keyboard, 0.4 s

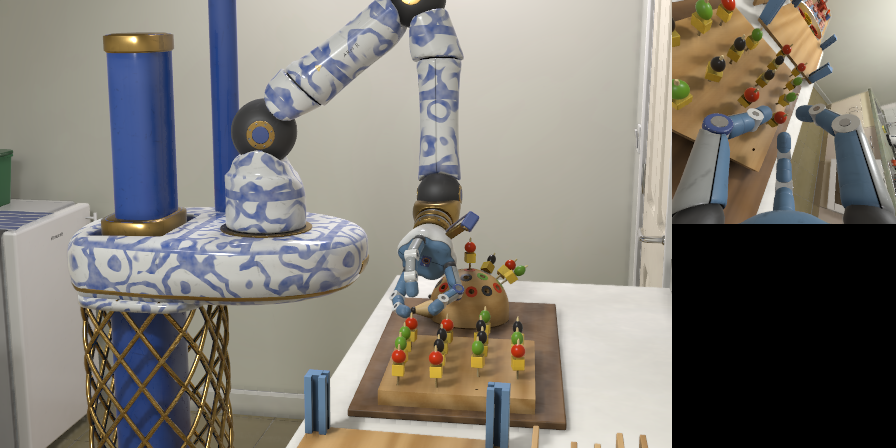R 114 408 1407, -21 47 -86, -96 -27 8, 32, tips 0 -24 146, 21 12 147, -21 12 146. Base. Camera 503, 0 20 98, 100 1 0

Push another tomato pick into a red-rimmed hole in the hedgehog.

> f3 z2 thumb 0 -1 0 middle -1 1 0
